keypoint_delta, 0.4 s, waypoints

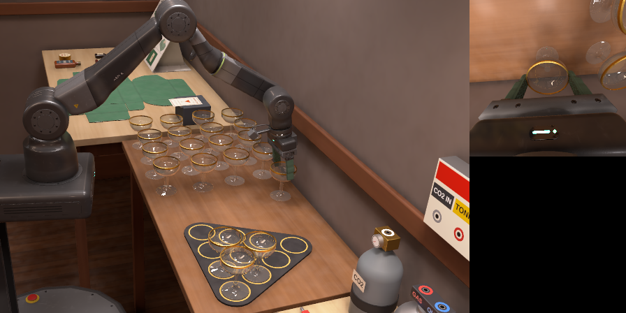R 197 811 1528, 16 98 6, -36 0 93, 81. Base. Camera 908, 3 45 89, 100 -6 0

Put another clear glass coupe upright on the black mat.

R492470476502500509493500496 B500500500
